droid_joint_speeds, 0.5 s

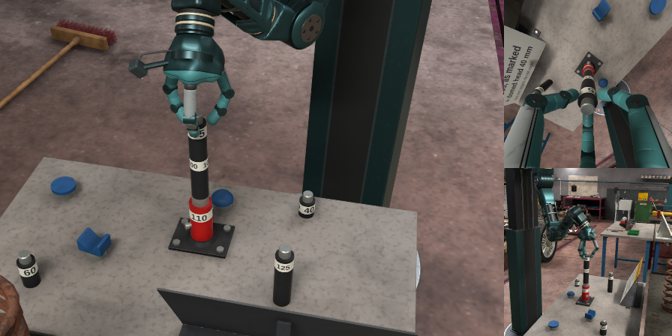R joints 21 19 114 27 -100 150, 484 -101 283, 1 0 -100, -93 -37 -1, 35, tips 0 -26 151, 22 13 152, -22 13 152. Torso joints 735. Base. Camera 1234 384 924, -68 -35 -64, -46 89 2

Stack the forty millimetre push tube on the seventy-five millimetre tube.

[-0.03, -0.10, 0.56, 0.23, -0.34, 0.17, 0.48, 0.000, -0.029, 0.002, 0.024, 0.013, 0.002, -0.023, 0.013, 0.002, 0.000, 0.000, 0.000, 0.000]
